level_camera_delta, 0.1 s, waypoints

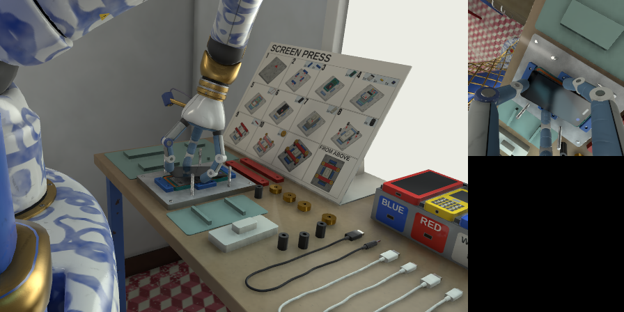R -73 318 773, -26 96 -14, 79 29 54, 64, tips 0 -39 146, 35 19 147, -35 20 146. Base. Camera 359, 2 35 94, 100 -6 0

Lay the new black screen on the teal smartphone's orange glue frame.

R500499501500500500505t500498500i502502499m500501500 B499501500
